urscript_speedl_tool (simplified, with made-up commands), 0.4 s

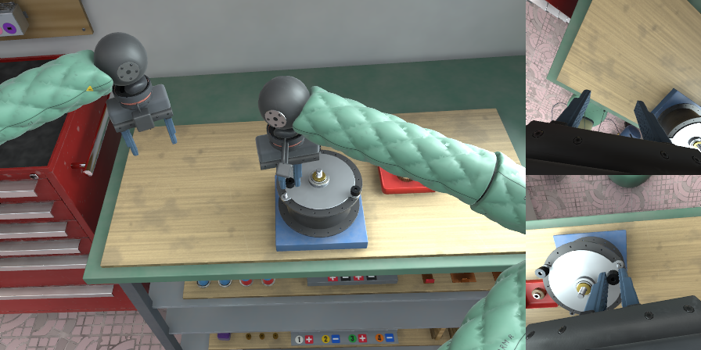R -7 739 586, 0 100 -1, -99 0 -15, 18. L -280 681 657, 0 100 0, 94 0 33, 70. Camera 930, -6 77 63, 100 8 0

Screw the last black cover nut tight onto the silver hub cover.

right: speedl(in_tool([-0.004, 0.018, 0.039, 0.00, -0.01, -0.49]), a=5)
right: rq_move(255)
left: speedl(in_tool([0.000, 0.000, 0.000, 0.00, 0.00, 0.00]), a=5)
left: rq_move(92)
